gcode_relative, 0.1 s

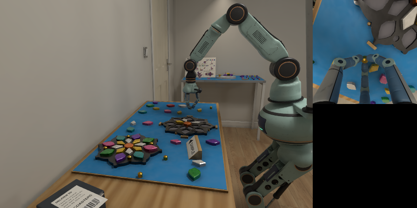R 455 -20 72, -1 -1 -100, 98 18 -1, 13, tips 0 -14 147, 12 7 147, -13 7 147. Base. Camera 359 1228 433, 24 -94 -26, -97 -24 -3

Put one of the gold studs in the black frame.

G91 G1 X9.6 Y22.5 Z-0.4 A0.0 B0.0 C-0.7 S0.0
